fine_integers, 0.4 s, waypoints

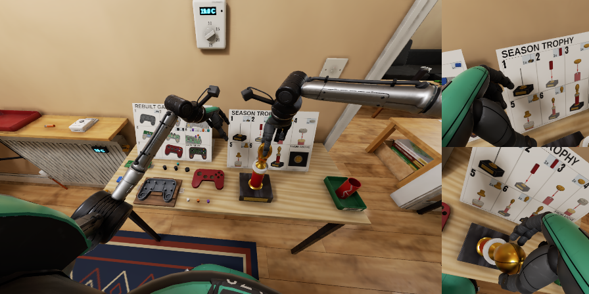R 484 -46 272, -37 4 -93, 92 -8 -38, 53, tips 15 13 125, 24 81 126, 6 81 126, -10 41 64, -22 40 57. L 549 105 281, 7 -58 -81, -99 -13 0, 59, tips 15 4 124, 15 -96 125, 6 -44 74, -10 -40 66, -21 -39 59. Base. Camera 98 19 631, 70 17 -70, 23 -97 -1
48415,-4605,27182,-20886,-19075,3612,5326,1503,1280,12477,2399,8117,12576,626,8096,12580,-964,4107,6376,-2183,3956,5713,54870,10505,28119,19895,-17524,6476,5856,1519,352,12421,1461,-9644,12522,610,-4365,7397,-1005,-4043,6602,-2122,-3934,5928,0,0,0

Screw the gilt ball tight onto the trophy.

48427,-4220,27139,-9634,-27846,5150,5358,1499,1302,12479,2398,8135,12577,624,8104,12576,-963,4010,6586,-2150,3963,5837,54795,10495,27985,19899,-17520,6452,5840,1525,350,12424,1466,-9659,12520,612,-4333,7337,-1009,-4049,6612,-2172,-3937,5843,1,5,-1
